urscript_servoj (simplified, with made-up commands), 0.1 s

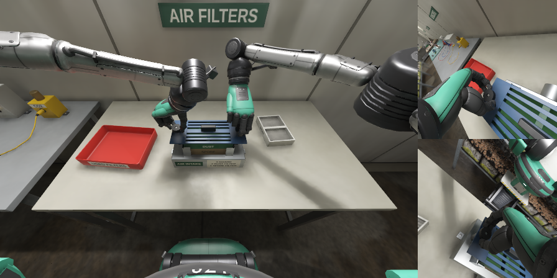R joints 103 22 -99 68 123 -112 -134, 478 -108 941, 0 0 -100, -100 -8 0, 28, tips 15 24 124, 23 67 126, 5 66 125, -10 43 56, -22 42 51. L joints 119 26 -113 109 78 -100 138, 482 109 943, 1 0 -100, -51 -86 -1, 28, tips 16 -23 124, 23 -65 125, 6 -66 125, -10 -43 56, -22 -41 51. Torso joints 228. Base. Head 0 41. Camera 145 -1 1274, 65 0 -76, 0 -100 0
right: servoj([1.7979, 0.3753, -1.7310, 1.1934, 2.1395, -1.9525, -2.3445])
right: rq_move(181)
right: set_thumb([0.015, 0.024, 0.124])
right: set_index([0.023, 0.067, 0.126])
right: set_middle([0.005, 0.066, 0.125])
right: set_ring([-0.010, 0.043, 0.056])
right: set_little([-0.022, 0.042, 0.051])
left: servoj([2.0748, 0.4616, -1.9643, 1.9010, 1.3601, -1.7369, 2.4067])
left: rq_move(182)
left: set_thumb([0.016, -0.023, 0.124])
left: set_index([0.023, -0.065, 0.125])
left: set_middle([0.006, -0.066, 0.125])
left: set_ring([-0.010, -0.043, 0.056])
left: set_little([-0.022, -0.041, 0.051])
set_torso([0.228])
set_base([0.000, 0.000, 0.0000])
set_head([-0.0035, 0.7227])

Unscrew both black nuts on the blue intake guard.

right: servoj([1.7975, 0.3787, -1.7292, 1.1946, 2.1441, -1.9476, -2.3319])
right: rq_move(169)
right: set_thumb([0.015, 0.021, 0.124])
right: set_index([0.023, 0.071, 0.126])
right: set_middle([0.005, 0.070, 0.125])
right: set_little([-0.021, 0.041, 0.051])
left: servoj([2.0758, 0.4613, -1.9658, 1.9014, 1.3574, -1.7401, 2.3960])
left: rq_move(173)
left: set_thumb([0.016, -0.021, 0.124])
left: set_index([0.023, -0.068, 0.125])
left: set_middle([0.006, -0.070, 0.125])
left: set_little([-0.021, -0.041, 0.051])
